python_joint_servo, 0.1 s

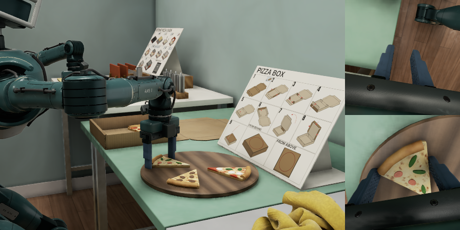R joints 103 65 -105 109 94 -85 -71, 427 -314 827, 0 0 -100, 92 40 0, 80. L joints 88 79 -68 136 109 -95 -30, 296 257 906, 0 -17 -98, -100 -1 0, 28. Torso joints 256. Base. Camera 57 -1303 1198, 37 90 -22, 92 -38 0
right.servo_j([1.795, 1.140, -1.830, 1.900, 1.645, -1.490, -1.236])
right.gripper.move(0.080)
left.servo_j([1.528, 1.380, -1.188, 2.369, 1.905, -1.664, -0.525])
left.gripper.move(0.028)
torso.move(0.256)
base.move(0.000, 0.000, 0.000)

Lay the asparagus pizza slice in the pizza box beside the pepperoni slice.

right.servo_j([1.800, 1.140, -1.825, 1.900, 1.651, -1.499, -1.236])
right.gripper.move(0.078)
